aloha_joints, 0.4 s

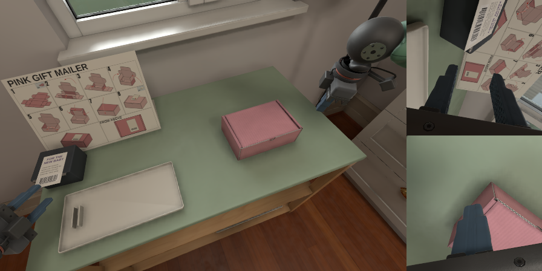R joints 114 49 -108 102 102 -84 -5, 794 -265 162, 8 1 -100, -82 57 -6, 0. L joints 127 94 -129 116 67 -24 -58, 745 576 120, 89 -23 -40, 43 8 90, 40. Torso joints 453. Base. Camera 482 161 579, 59 -9 -80, -23 -97 -6
[2.211, 1.634, -2.252, 2.023, 1.168, -0.414, -1.009, 0.37, 1.988, 0.859, -1.880, 1.782, 1.775, -1.463, -0.083, 0.00, 0.453, 0.000, 0.000, 0.000]

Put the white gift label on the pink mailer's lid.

[2.132, 1.598, -2.248, 1.920, 1.347, -0.291, -1.272, 0.37, 1.988, 0.859, -1.880, 1.782, 1.775, -1.463, -0.084, 0.00, 0.453, 0.000, 0.000, 0.000]
